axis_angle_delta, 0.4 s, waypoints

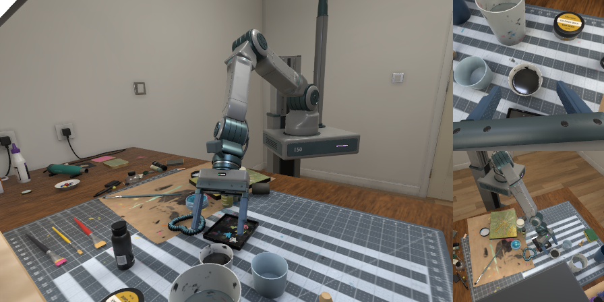R 619 -455 73, 60 -26 -76, -39 -92 1, 87. Camera 1035 -483 344, -96 13 -25, 14 99 -5

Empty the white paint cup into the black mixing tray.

position: 3.9 -0.9 -4.3; rotation: -0.89 -0.40 0.25 0.1; gripper: 8.3
